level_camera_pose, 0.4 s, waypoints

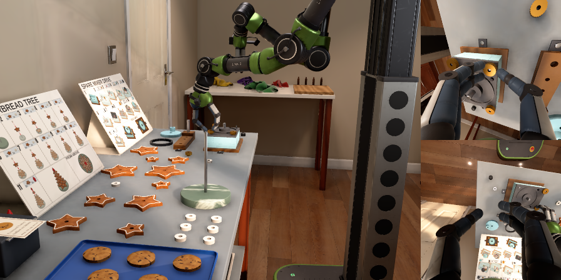R 122 152 1847, -3 100 1, 6 1 -100, 27, tips 0 -23 145, 12 21 146, -12 21 146. L -1 362 1617, 29 95 -8, -92 30 25, 20, tips 0 19 146, 12 -18 147, -12 -18 146. Base. Camera 1302, 0 25 97, 100 -1 0
R531538712497600501506501400027t500500500i500500500m500500500 L500591654529595492408530525020t500500500i500500500m500500500 B500500500

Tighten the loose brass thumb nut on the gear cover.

R530538712498600501506501400027 L500591653522595521432530434020m500501500
